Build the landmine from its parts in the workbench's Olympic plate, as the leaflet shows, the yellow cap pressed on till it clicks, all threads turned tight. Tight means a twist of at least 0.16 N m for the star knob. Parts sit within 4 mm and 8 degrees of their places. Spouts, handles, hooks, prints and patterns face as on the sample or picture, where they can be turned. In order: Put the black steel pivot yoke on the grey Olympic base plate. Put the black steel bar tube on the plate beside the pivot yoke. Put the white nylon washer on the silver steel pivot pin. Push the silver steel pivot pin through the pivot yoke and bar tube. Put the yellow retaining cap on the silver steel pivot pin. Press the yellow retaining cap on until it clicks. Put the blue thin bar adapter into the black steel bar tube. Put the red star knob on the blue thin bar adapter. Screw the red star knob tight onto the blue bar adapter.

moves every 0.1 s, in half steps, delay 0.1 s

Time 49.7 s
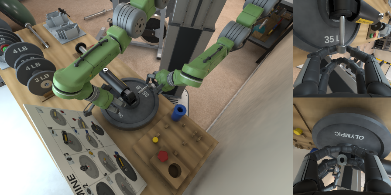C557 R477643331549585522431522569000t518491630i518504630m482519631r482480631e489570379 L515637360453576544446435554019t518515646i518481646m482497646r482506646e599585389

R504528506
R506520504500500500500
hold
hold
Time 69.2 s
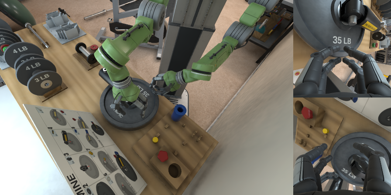C557 R497628316518596479405523522059t518458647i518532647m482534647r482468647e512577401 L522644361434573520446436554005t518509646i518489646m482492647r482507647e615592405

R552504474478488528500t500511500i500495500m500494500r500505500e517520515 L543498507498498502500t500496500i500505500e524500526
R548504474478488528500t500512500e526522530 L541498507t500496500i500505500e515500517
R548508476476488528500t500504499i500492498m500492498r500508498 L537500507t500498499i500503498m500506497r500494497
R544510478474488524500t500512497i500479494m500480494r500520494 L529498506t500489494i500516491m500519490r500481490
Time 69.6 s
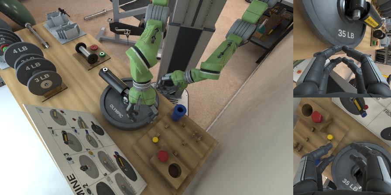C557 R507630310502594466401506511041t518470647i518527646m482526647r482474646e518582407 L530644362434572519446436554000t518506647i518493647m482493647r482506647e620592410

R537510481471488516500t500503500i500498500m500498500r500502500 L518498505498498500500t500495497i500509496m500511495r500489495
R529514486469488509500i500506502m500507502r500493502 L510498501t500498499i500504498m500507497r500493497
R523518490466486503500 L504500502500500500500i500504499r500494498
R519520490464486499500 Lm500506497r500494497
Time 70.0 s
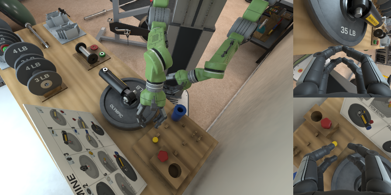C557 R513632306498585447400499502035t518474647i518525646m482525647r482475646e520587415 L533644362433572518446436554000t518506646i518493646m482494647r482506647e621591412

R517522491462486497500m500502500 L500500502t500498499r500494497
R517522491461486495500 Li500504498
R517522491463486495500
R515522491466486497500 Lm500506497
